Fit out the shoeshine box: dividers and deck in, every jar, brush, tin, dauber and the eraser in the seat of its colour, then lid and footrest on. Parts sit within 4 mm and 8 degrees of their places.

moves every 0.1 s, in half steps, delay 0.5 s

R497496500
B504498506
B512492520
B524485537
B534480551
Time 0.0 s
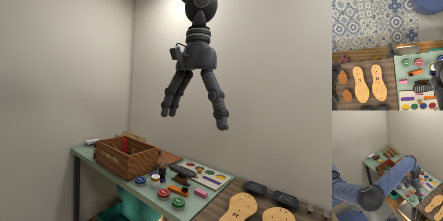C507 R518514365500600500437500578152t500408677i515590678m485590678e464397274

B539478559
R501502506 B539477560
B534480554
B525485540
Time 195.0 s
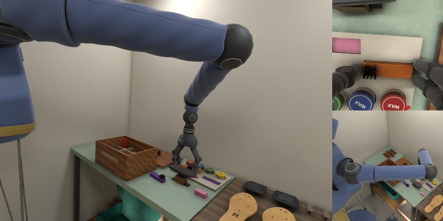C507 R535596479499600500428499569090t500443677i515555678m485556678e542464380

R442464459498432501500t500512500i500488500m500488500e503474471
R442476459499430503500t500512500i500488500m500488500e502478473
R442482459499430503500t500512500i500488500m500488500e501488476
R441486462499430503500t500512500i500488500m500488500e501486482
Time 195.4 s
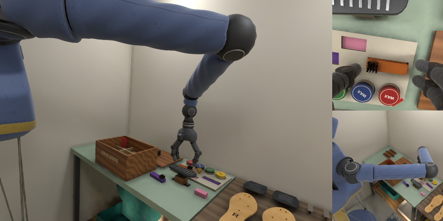C507 R533587477500600500420500560091t500443677i515556678m485556678e542458378

R438496459499430503500t500512500i500488500m500488500
R438502459499430503500t500501500i500499500m500499500
R439512456499432503500t500505499i500496499m500496499
R442520459501440502500t500501500i500499500m500499500
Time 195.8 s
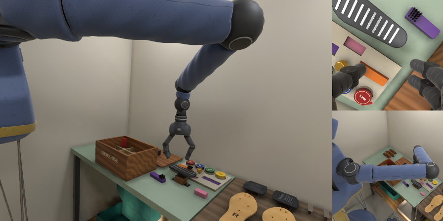C507 R522580469500600500401500515071t500453677i515546678m485546678e543452372

R451530464500450500500t500505499i500496499m500496499e500512496
R464532476500464500500t500506498i500495499m500495499
R481526491501480502500t500500501i500500501m500500501
R491516495499492503500t500502500i500498500m500499500
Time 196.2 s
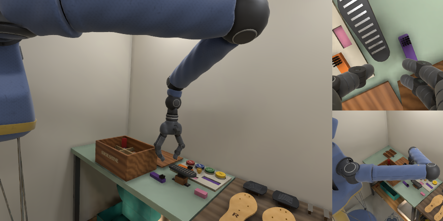C507 R509579460499600499407499464047t500465677i515534678m485534678e543450368

R497506499t500500501i500498501m500499501
Rt500502500i500498500m500498500
Rt500500501
Ri500499500m500499500
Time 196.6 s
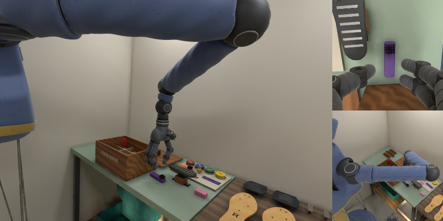C507 R499585453499600499426499432040t500469676i515532677m485531677e543452367

Rt500499500
hold
R496498502
hold
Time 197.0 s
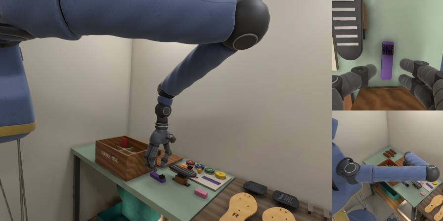C507 R499587452498600499429497430037t500469677i515529678m485529678e543454367

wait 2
R497504499
R497514499
R497528499
R496536502
R496534502
R497526499
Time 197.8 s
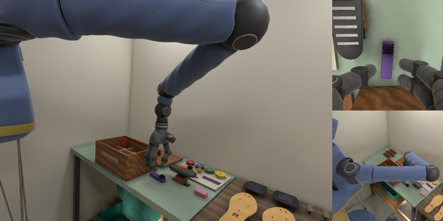C507 R499587453498600499429497430038t500469677i515529678m485529678e543454368

R497518499
R497512499e498506505
R497506499
hold
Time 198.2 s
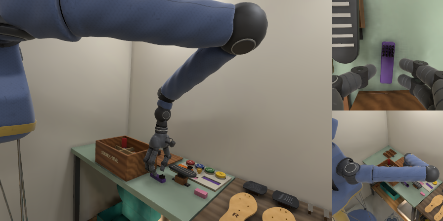C507 R498594453498600498429497430038t500469677i515529678m485529678e543458370

hold
Rt500504500i500496500m500496500
Rt500512500i500488500m500488500
Rt500512500i500488500
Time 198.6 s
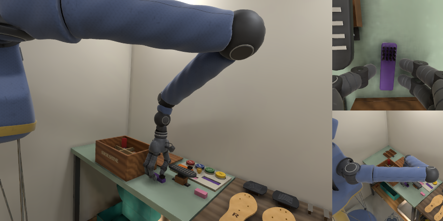C507 R498598453498600498429497430038t500469677i515529678m485529678e543459370

Rt500501500i500499500m500499500
Rt500503498i500498498m500498498
Rt500507497i500495498m500495498
Rt500509497i500494498m500494498
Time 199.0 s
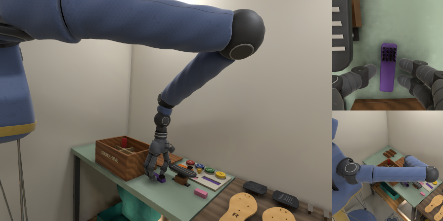C507 R498598453498600499429497430029t500473677i515525678m485525678e543459370

Ri500493498
Rm500494498
hold
hold
R497486499
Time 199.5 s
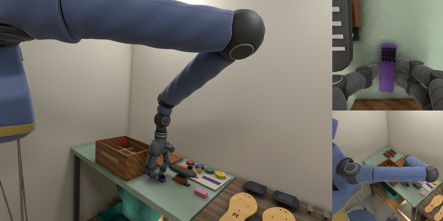C507 R498598453498600499429497430022t500477676i515522678m485522678e543459370

R497472499
R498450501
R503428501
R511408500e500454470
R523400499499498498500e500446468
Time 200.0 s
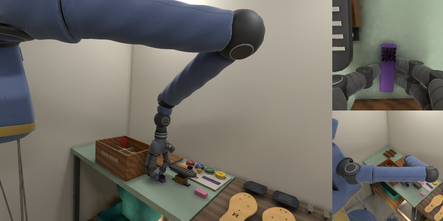C507 R498598453498600499429497430022t500477676i515521678m485522677e543459370

R545416499
R565440499
R589474500
R606494500
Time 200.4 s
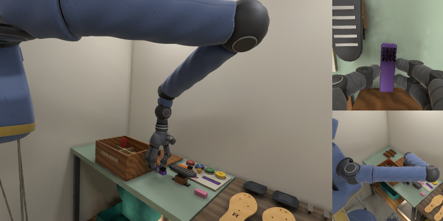C507 R500584453498600499429498430022t500477676i515521678m485522677e543452366

R612514499e500506478
R612526499e500508489
R610536498501498497500e500516496
R608540499501498497500e502520504
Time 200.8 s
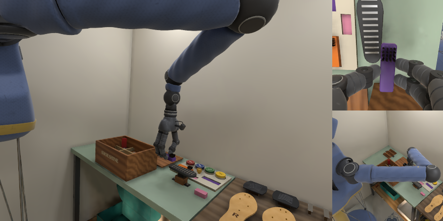C507 R510571453498600499430498429022t500477676i515521678m485522677e543446360

R603546499e503526512
R597552499e502526521
R579554498
R558550498
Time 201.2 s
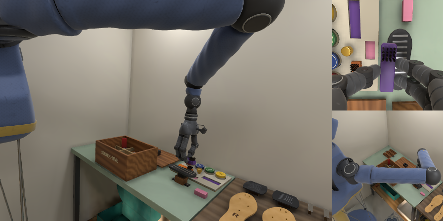C507 R535576453498600498430497429022t500477676i515521678m485522677e543446355

R530536500
R511526500
R500512500
hold
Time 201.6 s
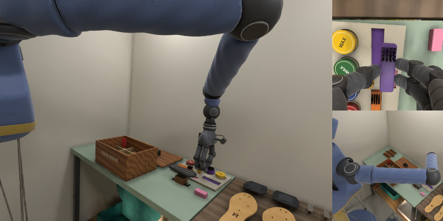C507 R557586453497600498430497428022t500477676i515521678m485522677e544450357

hold
hold
R496498500
R494502500
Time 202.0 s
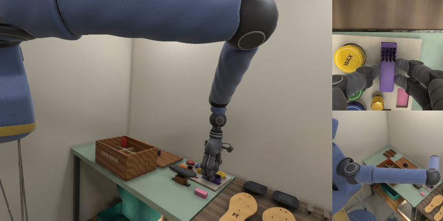C507 R563594453498600499430498428022t500477676i515521678m485522677e544455361

R496506502
R496506502
R498504501
hold
R497496499
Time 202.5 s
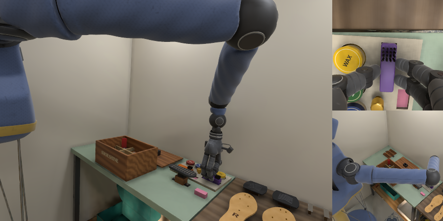C507 R563595453499600499430498428022t500477676i515521678m485522677e544455361

hold
hold
hold
hold
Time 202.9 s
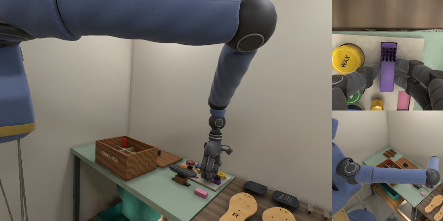C507 R563596453499600499430498428022t500478676i515521678m485522677e544456361

hold
Rt500505498i500495498m500496499
Rt500501500i500499500m500499500
Rt500499500i500501500m500501500
Rt500498500i500503500m500503500
Rt500498500
hold
R497494499t500496500i500503500m500503500
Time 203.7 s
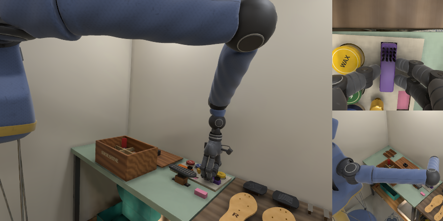C507 R563596453499600499430498428022t500477676i515521678m485522678e544456361

R496484500t500496500m500502500
R495468498i500503500m500502500
R492448490500498500500
R484436476t500499500m500501500
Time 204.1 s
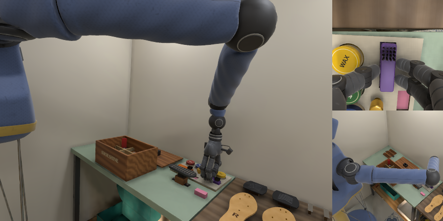C507 R563596453499600499430498428026t500475676i515524678m485524678e544456361

R467438451500496500500m500501500
R452452425500494500500e494484416
R443474409502492499500e489494401
R440494406500492500500e487508399
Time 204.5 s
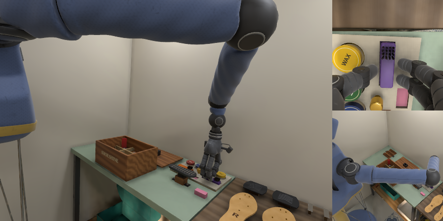C507 R563593453499600499430498428032t500472676i515527678m485527678e544455360

R448512415500494500500e486516419
R461522436
R474524463
R486520482
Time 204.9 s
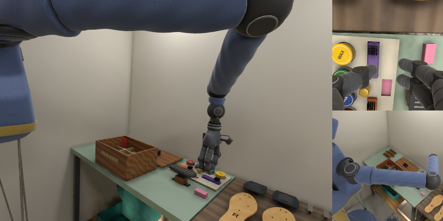C507 R557582443499600500432499426034t500471676i515528678m485527678e543450346

R493508494
hold
hold
hold
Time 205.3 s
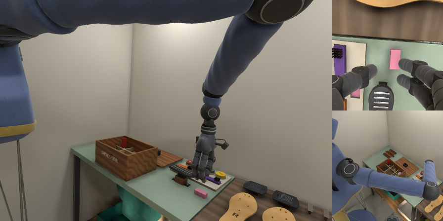C507 R546584425500600501435501424034t500471676i515528678m485528678e540453327

R498504501500498500500
R498514501
R497528499
R497536499
